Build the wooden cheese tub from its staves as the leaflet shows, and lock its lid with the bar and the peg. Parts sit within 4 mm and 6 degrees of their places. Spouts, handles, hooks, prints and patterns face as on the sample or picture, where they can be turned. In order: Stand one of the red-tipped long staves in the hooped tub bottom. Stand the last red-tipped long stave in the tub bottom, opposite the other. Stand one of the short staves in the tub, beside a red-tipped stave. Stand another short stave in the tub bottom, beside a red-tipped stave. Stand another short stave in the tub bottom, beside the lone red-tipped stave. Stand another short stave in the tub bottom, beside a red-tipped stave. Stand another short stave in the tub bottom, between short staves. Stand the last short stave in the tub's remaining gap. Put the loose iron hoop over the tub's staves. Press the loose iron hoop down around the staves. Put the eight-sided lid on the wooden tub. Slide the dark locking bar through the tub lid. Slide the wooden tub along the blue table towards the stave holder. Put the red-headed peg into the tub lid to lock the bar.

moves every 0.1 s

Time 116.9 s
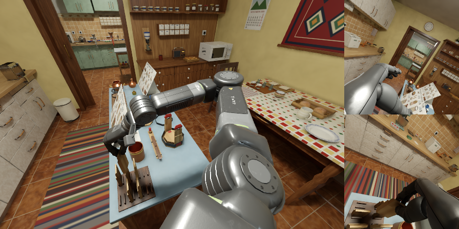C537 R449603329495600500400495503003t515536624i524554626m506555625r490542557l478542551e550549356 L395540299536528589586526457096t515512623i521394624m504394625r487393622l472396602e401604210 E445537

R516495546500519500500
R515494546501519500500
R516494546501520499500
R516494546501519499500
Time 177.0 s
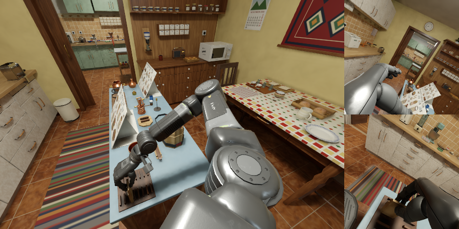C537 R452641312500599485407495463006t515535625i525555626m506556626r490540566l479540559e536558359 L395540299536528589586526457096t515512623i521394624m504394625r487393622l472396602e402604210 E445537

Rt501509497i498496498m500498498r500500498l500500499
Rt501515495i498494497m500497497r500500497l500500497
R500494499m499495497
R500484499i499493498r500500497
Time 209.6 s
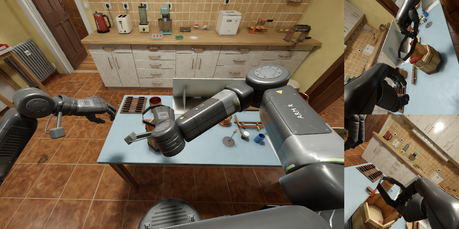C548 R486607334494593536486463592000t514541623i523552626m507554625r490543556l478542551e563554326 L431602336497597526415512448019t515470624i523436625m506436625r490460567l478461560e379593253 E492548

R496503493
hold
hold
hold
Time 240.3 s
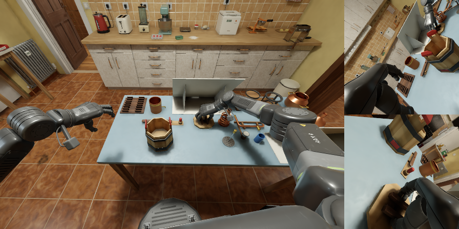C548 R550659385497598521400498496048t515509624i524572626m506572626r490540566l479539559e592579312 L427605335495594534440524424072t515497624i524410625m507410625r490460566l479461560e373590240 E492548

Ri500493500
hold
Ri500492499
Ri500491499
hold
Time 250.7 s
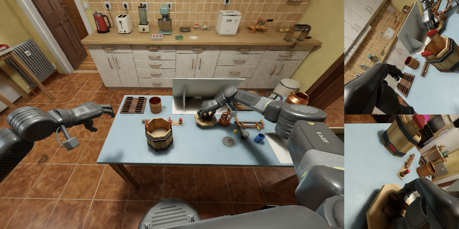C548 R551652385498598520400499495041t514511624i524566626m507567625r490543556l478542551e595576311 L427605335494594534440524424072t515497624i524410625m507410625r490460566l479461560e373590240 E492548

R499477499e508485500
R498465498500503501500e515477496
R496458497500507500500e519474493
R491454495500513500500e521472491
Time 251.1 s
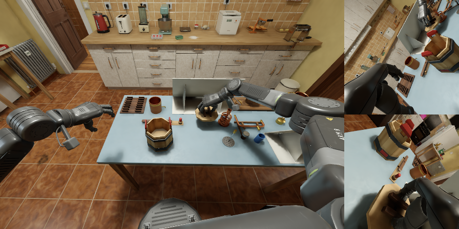C548 R550640384498598521400498499041t514511624i524566626m507567625r490543556l478542551e601568310 L427605335495594534440524424072t515497624i524410625m507410625r490460566l479461560e372590240 E492548

R486456493500517500500t503525497e519470491
R480460490500520500500e516467491
R475465487500520501500
R470470485500520501500
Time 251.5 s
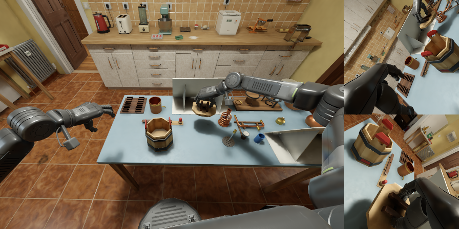C548 R541622380504598521404498528041t514510625i524566626m507567625r490543556l478542551e607555307 L427605335494594534440524424072t515497624i524410625m507410625r490460566l479461560e372590240 E492548

R467473484500520501500
R465477483500520500500
R465480483500520500500e489479507
R465481483500520501500
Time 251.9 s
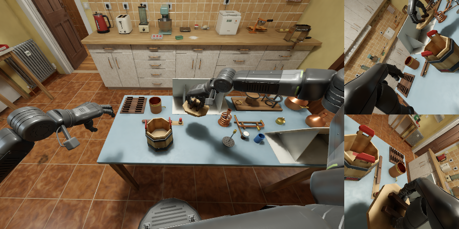C548 R527614374510598519415498553041t515510625i524566626m507567625r490543556l478542551e605544308 L427605335494594534440524424072t515497624i524410625m507410625r490460566l479461560e373590240 E492548

R465481483500521501500
R463481483500521500500
R463481483501521500500
R464482483501521501500e466488517
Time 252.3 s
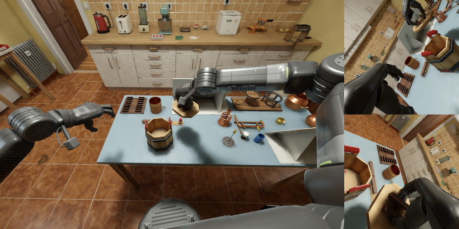C548 R513607366514598516435497576041t515510625i524566626m507567625r490543556l478542551e596540314 L427605335494594534440524424072t515497624i524410625m507410625r490460566l479461560e373590240 E492548

R464481483500521501500
R463481483500521500500
R463482482500520500500
R464486482500520500500
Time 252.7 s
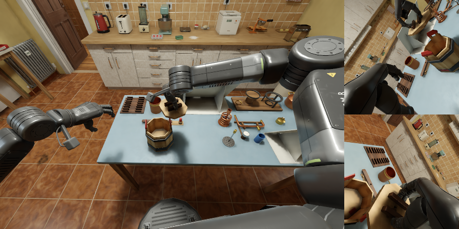C548 R498600359518598512459497591041t515510625i524566626m507567625r490543556l478542551e579535321 L427605335495594534440524424072t515497624i524410625m507410625r490460566l479461560e373590240 E492548

R463489482500520500500
R464500482500519500500e445497508
R467512483500517500500e446503505
R478521488500512500500
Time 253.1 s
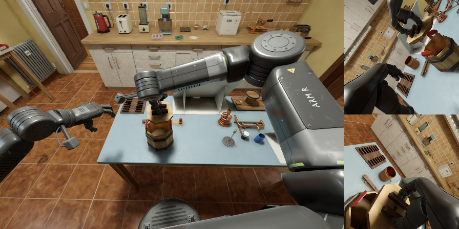C548 R483602352521598507484497599041t515510625i524566626m507567625r490543556l478542551e557534324 L427605335495594534440524424072t515497624i524410625m507410625r490460566l479461560e373590240 E492548

R490523494500506500500
R499515498
R501505499500501501500
hold
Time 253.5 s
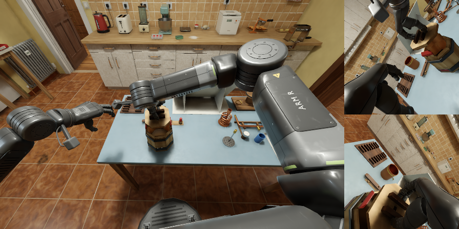C548 R482607352521598506488497599041t515510625i524566626m507567625r490543556l478542551e552538325 L427605335495594534440524424072t515497624i524410625m507410625r490460566l479461560e373590240 E492548

hold
hold
R501504500
R503509500499500501500
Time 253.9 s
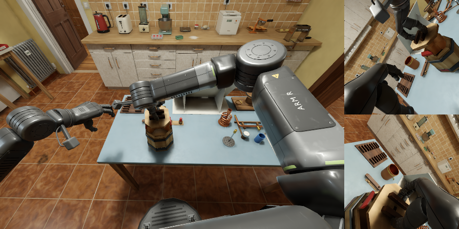C548 R481608352520598505488497599041t515510625i524566626m507567625r490543556l478542551e552538325 L427605335495594534440524424072t515497624i524410625m507410625r490460566l479461560e373590241 E492548

R503512500t503525496
R502511500499501500500
R501510499
R501511499
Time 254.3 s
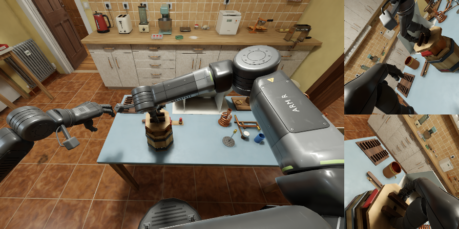C548 R482614352520598504489498599041t515510625i524566626m507567625r490543556l478542551e551542325 L427605335495594534440524424072t515497624i524410625m507410625r490460566l479461560e373590240 E492548

R501515499
R501518499
R502519499e498510501
R502517499e497508500
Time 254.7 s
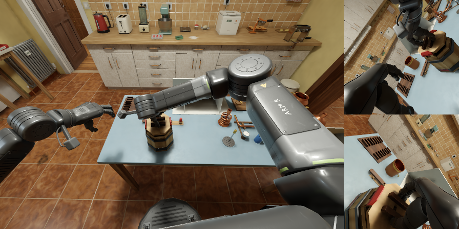C548 R482622352520598504489498599041t515510625i524566626m507567625r490543556l478542551e550547326 L427605335495594534440524424072t515497624i524410625m507410625r490460566l479461560e373591240 E492548

R501513500e497506500 Le499499500
R501511499e498508501
R501504500e499502500
R501506500
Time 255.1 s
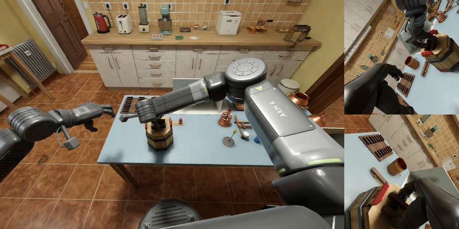C548 R482626352520598504489498599041t515510625i524566626m507567625r490543556l478542551e549549326 L427605335495594534440524424072t515497624i524410625m507410625r490460566l479461560e373590240 E492548

hold
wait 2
R502500499t501519498i499490497m499493498
R502500498t500507499i500497499m500498499
R502500497t500499500i500501500m500501500
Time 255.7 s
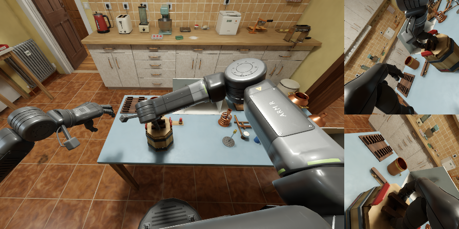C548 R482626352520598504489498599043t515509624i524567626m507567625r490543556l478542551e549549326 L427605335495594534440524424072t515497624i524410625m507410625r490460566l479461560e373590240 E492548

R502499496t500499500i500501500m500501500
R502499496t500498500i500502500m500502500
R501500496t500498500i500502500m500502500
Rt500496500i499507500m500507500r500499501l500499501
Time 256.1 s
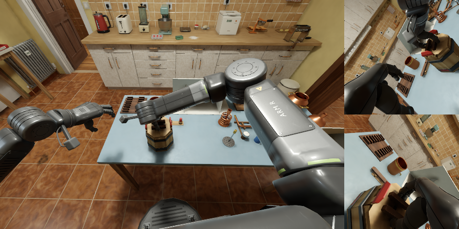C548 R482626351520598504489498599048t515507624i524569626m507570625r490543556l478542551e549549326 L427605335495594534440524424072t515497624i524410625m507410625r490460566l479461560e373590240 E492548

R501498498t500493500i500519499m500517500r500499502 L502499500t500498500i500503500m500503500
R501489499t500489500i500527498m500521500r500498506l501498505 L506503508499500500500t500492500i500509500m500508500
R503478500500499501500t500493500i499523498m500515500r500499504l501499503 L510508517498498498500t500488500i500512500m500512500
R509466499501496501500t500498500i500507500m500506500r500497504l501498506 L516516526494494495500t500489500i500512500m500512500
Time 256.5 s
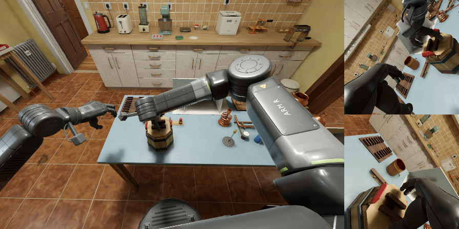C548 R483621351519598504488498599081t515497624i523596624m507591625r490541561l478540555e551547326 L429608340496595532442523422054t515488625i524420625m507420625r490460566l479461560e376593245 E492548

R518460497502493501500t500503500i500497501r500498503e525471497 L518523532491491493500t500489500i500511500m500512500
R528468496503488501500t500505500r500499503l500499504e539473495 L520527534490489491500t500491500i500505500m500505500
R536482495504484501500r500500502 L519527533490488490500t500497500i500504500m500504500
R540491494504482501500r500500502 L518527532491488490500t500497500i500502500
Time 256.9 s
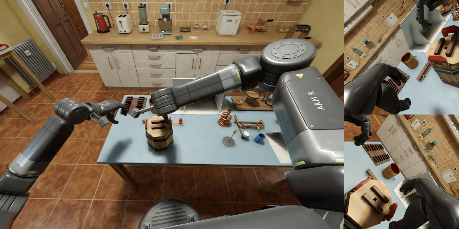C548 R494610350516598513470493595074t515502624i524591625m507591625r490539564l478539559e566538324 L437619353505598517458518411037t515480625i524428625m506428625r490460566l479461560e387602258 E492548

R540493494505482501500r500501502 L517528532491488489500t501498500i500503500m500503500r500500499
R540495494504483501500 L517529532492488489500t501489498i500506499m500506499r500500497l500500498
R540495494504482501500e560498475 L517530532492488488500t500498500i500501500m500501500r500500499l500500499
R540495494504482502500e559500469 L516529532493488488500t500501500i500499500m500498500r500500501l500500501
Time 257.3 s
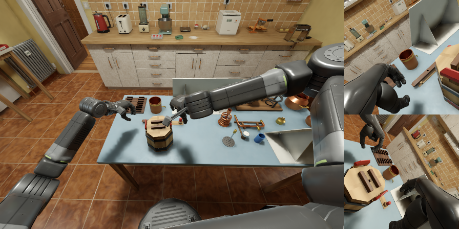C548 R508608348511597521449487585074t515502624i524591625m507591625r490540566l478539559e590537316 L443630365518598508473512404026t516473624i524432625m506432625r490460564l479461558e399607269 E492548

R540495493504482502500e559503463 L516529531494488487500m500497501l500500501
R540495494504482501500e555505459 L515530531495488487500
R540495494505482501500 L514530529496488487500
R539495494504483501500e547513451 L511530524497490490500
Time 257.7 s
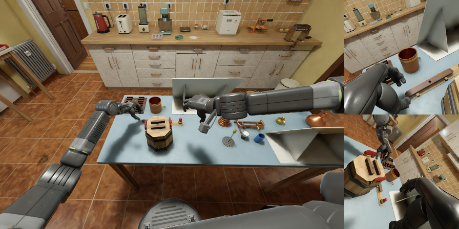C548 R524606346503596529429481568074t515502624i524591625m507591625r490540566l478539559e613539300 L450643378535594503491507401033t515477624i524429625m507429626r490460566l478461560e411609277 E492548

R537495494504484501500e540517451 L509530518498493493500
R528495496504487501500e529516460 L505525511
R520496497503490501500e517511472 L501521505501498499500
R509498498e508506486 L498514501
